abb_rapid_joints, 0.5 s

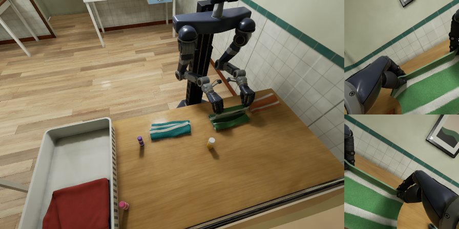R joints 5 -10 -22 120 -15 -36 19, 489 -87 918, 60 18 -78, 79 1 61, 0, tips 14 39 125, 23 50 126, 6 54 127, -12 47 122, -28 49 109. L joints 42 -17 -52 120 -9 -34 3, 489 90 918, 61 -16 -78, -79 0 -61, 0, tips 15 -38 125, 21 -52 126, 2 -52 126, -13 -47 122, -28 -49 110. Torso joints 555. Base. Camera 1015 -560 1733, -58 15 -80, 26 96 -1
T_ROB_R: MoveAbsJ [4.9,-10.0,-21.9,120.0,-14.7,-35.5,18.6], vmax, fine, tool0;
T_ROB_R: g_MoveTo 0.0;
T_ROB_R: Set_thumb [14.4,39.5,125.2];
T_ROB_R: Set_index [22.7,50.4,125.7];
T_ROB_R: Set_middle [6.0,53.6,127.4];
T_ROB_R: Set_ring [-12.5,47.1,121.9];
T_ROB_R: Set_little [-27.6,49.1,109.2];
T_ROB_L: MoveAbsJ [41.5,-16.6,-52.2,120.2,-8.9,-33.8,3.1], vmax, fine, tool0;
T_ROB_L: g_MoveTo 0.0;
T_ROB_L: Set_thumb [14.6,-37.8,125.5];
T_ROB_L: Set_index [20.7,-52.2,126.2];
T_ROB_L: Set_middle [2.0,-51.7,126.0];
T_ROB_L: Set_ring [-12.7,-47.1,121.6];
T_ROB_L: Set_little [-27.9,-48.8,109.6];
Set_torso [555.0];
Set_base [0.0,0.0,0.0];

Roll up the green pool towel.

T_ROB_R: MoveAbsJ [4.8,-10.5,-21.9,120.5,-14.7,-35.5,18.5], vmax, fine, tool0;
T_ROB_R: g_MoveTo 0.2;
T_ROB_R: Set_thumb [19.0,74.4,108.1];
T_ROB_R: Set_index [18.6,31.5,116.7];
T_ROB_R: Set_middle [5.2,39.9,120.8];
T_ROB_R: Set_ring [-12.4,47.2,121.8];
T_ROB_R: Set_little [-27.6,49.8,109.2];
T_ROB_L: MoveAbsJ [41.2,-17.1,-51.9,120.6,-8.9,-33.7,2.7], vmax, fine, tool0;
T_ROB_L: Set_thumb [18.9,-73.8,108.0];
T_ROB_L: Set_index [19.2,-30.9,116.6];
T_ROB_L: Set_middle [4.4,-41.4,120.6];
T_ROB_L: Set_ring [-12.6,-47.5,121.6];
T_ROB_L: Set_little [-27.9,-48.7,109.5];
Set_base [37.8,0.6,0.2];
